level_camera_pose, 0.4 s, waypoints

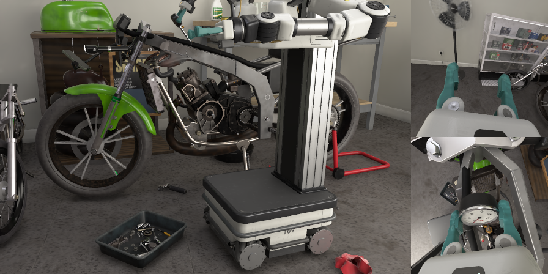R -137 3 1992, -50 85 -14, -30 -1 96, 65. L -25 33 1042, -96 7 -25, -24 12 96, 72. Camera 910, 0 29 96, 100 -1 0
R466501748450585486470499596065 L494508510404507475476512596072

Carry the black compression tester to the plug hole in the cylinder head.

R448523750445580474462504592055 L494508511404507475475512596072
